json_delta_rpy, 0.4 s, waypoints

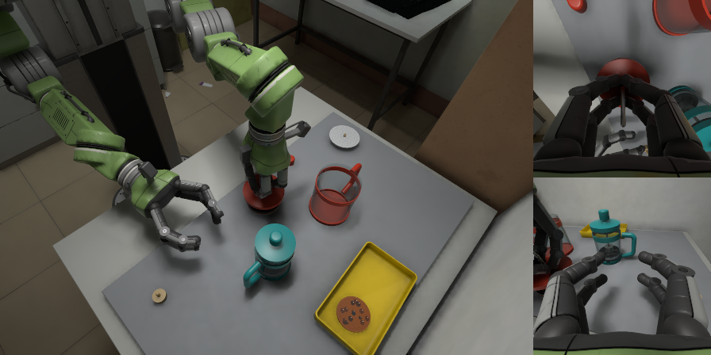R 579 -150 86, 95 20 -24, 20 -98 -1, 45, tips 18 -31 147, 18 31 146, -18 31 146, -18 -32 146. L 583 1 79, 0 0 -100, 96 -28 0, 0, tips 19 5 146, 18 -8 146, -18 -6 146, -18 7 146. Base. Camera 825 -265 600, -39 44 -81, 71 70 4

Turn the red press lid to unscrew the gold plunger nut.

{"right": {"position": {"x": 0.2, "y": 0.0, "z": 0.0}, "index": {"index_x": 0.0, "index_y": 0.3, "index_z": 0.1}, "middle": {"middle_x": 0.0, "middle_y": 0.5, "middle_z": -0.1}, "ring": {"ring_x": 0.0, "ring_y": -0.1, "ring_z": -0.1}}, "left": {"position": {"x": 0.3, "y": 0.5, "z": -7.6}, "rotation": {"roll": 0.0, "pitch": -0.2, "yaw": -41.6}, "thumb": {"thumb_x": 0.0, "thumb_y": -2.3, "thumb_z": -1.1}, "index": {"index_x": 0.0, "index_y": 3.0, "index_z": -1.0}, "middle": {"middle_x": 0.0, "middle_y": 4.7, "middle_z": -1.6}, "ring": {"ring_x": 0.0, "ring_y": -4.1, "ring_z": -1.8}}, "base": {"forward": 0.1, "left": 0.0, "turn_left": 0.0}}
